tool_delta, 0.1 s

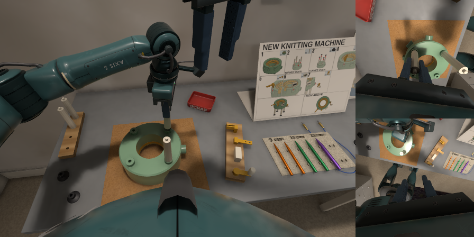R 53 128 233, 2 100 -2, 83 -1 56, 38. L -32 376 359, 0 100 -1, -10 -1 -99, 19. Base. Head 0 49. Camera 551, 0 75 66, 100 0 0

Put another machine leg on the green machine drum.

R500500500 L500499503500500500492
